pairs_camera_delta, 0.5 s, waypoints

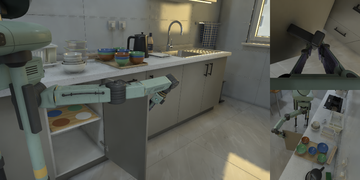R 70 126 1155, -55 71 43, 26 -34 90, 18. Base. Camera 1150, 2 -94 -34

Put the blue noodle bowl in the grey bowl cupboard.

position x=+10 y=+0 z=-8 rotation rx=-1.1 ry=+3.1 rz=+1.3 grip=+9 | base forward=+0 left=+0 turn_left=+0.0
